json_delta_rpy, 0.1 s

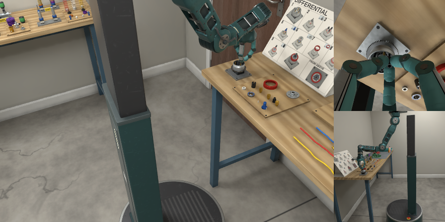R 470 221 71, 0 0 -100, 25 -97 0, 4, tips 0 -10 152, 9 5 152, -10 6 152. Base. Camera -255 -895 830, 23 75 -63, 94 -35 -6

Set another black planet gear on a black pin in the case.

{"arm": {"position": {"x": 0.1, "y": -0.1, "z": -1.1}, "grip": 0.00}}
